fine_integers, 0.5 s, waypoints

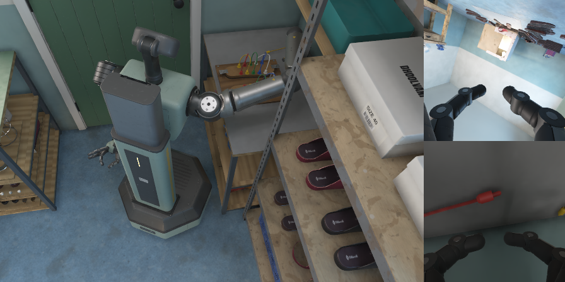R 695 -556 828, 51 -34 -79, 73 65 19, 22, tips 0 -20 129, 23 102 129, 0 19 131, -23 103 129. L -82 305 407, -99 -9 -7, 11 -95 -30, 21, tips 0 20 145, 23 -101 130, 0 -19 147, -23 -102 129. Base. Camera -757 -494 2089, 52 15 -84, 34 -94 4
69509,-55635,82824,10853,22361,-1153,2157,0,-2037,12890,2303,10223,12925,0,1890,13078,-2303,10271,12906,-8218,30526,40712,-21493,-4315,20414,2120,0,2027,14477,2303,-10130,13041,0,-1863,14685,-2303,-10240,12882,0,0,0

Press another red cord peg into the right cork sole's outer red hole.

69010,-54912,83166,5456,25906,-572,2225,0,-2055,12886,2303,10229,12918,0,1902,13071,-2303,10314,12826,-8205,30538,40703,-21502,-4304,20421,2087,0,1982,14484,2303,-10306,12928,0,-1807,14691,-2303,-10197,12901,-6,8,-1
